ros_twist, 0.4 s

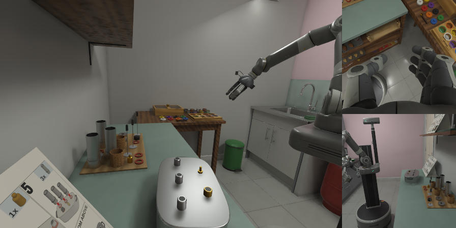R 647 -51 288, 46 41 -79, 67 -74 1, 62, tips 0 -44 175, 30 41 178, 0 41 178, -30 41 178. Base. Camera -138 911 419, 84 -49 -24, -49 -87 4

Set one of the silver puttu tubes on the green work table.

twist: {linear: {x: -0.001, y: -0.002, z: -0.001}, angular: {x: 0.00, y: 0.00, z: 0.00}}
gripper: {position: 0.062}
thumb: {thumb_x: 0.000, thumb_y: 0.000, thumb_z: 0.000}
index: {index_x: 0.000, index_y: 0.000, index_z: 0.000}
middle: {middle_x: 0.000, middle_y: 0.000, middle_z: 0.000}
ring: {ring_x: 0.000, ring_y: 0.000, ring_z: 0.000}
cmd_vel: {linear: {x: 0.245, y: 0.000}, angular: {z: 0.000}}
